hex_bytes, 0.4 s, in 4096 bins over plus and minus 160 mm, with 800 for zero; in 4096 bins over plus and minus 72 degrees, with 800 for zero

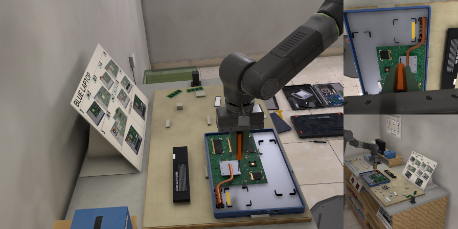R 120 595 711, 0 100 0, -100 0 -3, 17. Base. Camera 724, -5 55 83, 100 10 0

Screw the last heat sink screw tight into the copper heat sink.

4BC7376D98057FE646FF9800800800
